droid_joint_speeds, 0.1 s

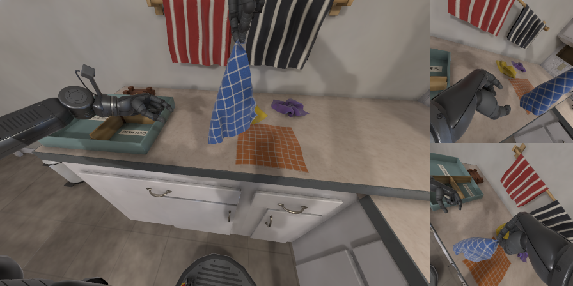R joints 127 13 -72 70 93 -93 35, 471 16 379, 1 0 -100, 89 46 1, 0, tips 9 46 121, 17 51 123, 7 45 63, -10 43 56, -22 42 51. L joints 96 77 -90 103 143 -38 18, 479 236 166, -10 -90 -42, -99 11 1, 28, tips 15 -17 124, 15 -77 125, 6 -44 75, -10 -40 66, -21 -39 60. Torso joints 299. Base. Head 8 42. Camera 92 14 428, 71 10 -69, 14 -99 0

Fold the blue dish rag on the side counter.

[0.01, 0.18, 0.03, 0.12, 0.36, 0.13, -0.52, 1.00, 0.000, 0.000, 0.000, 0.000, 0.000, 0.000, 0.000, 0.000, 0.000, 0.000, 0.000, 0.000, 0.000, 0.000, 0.000, 0.01, -0.11, 0.05, -0.13, 0.11, -0.17, -0.11, 0.71, 0.000, 0.000, 0.000, 0.000, 0.000, 0.000, 0.000, 0.000, 0.000, 0.000, 0.000, 0.000, 0.000, 0.000, 0.000, -0.010, 0.000, 0.000, 0.00, 0.00, 0.00]
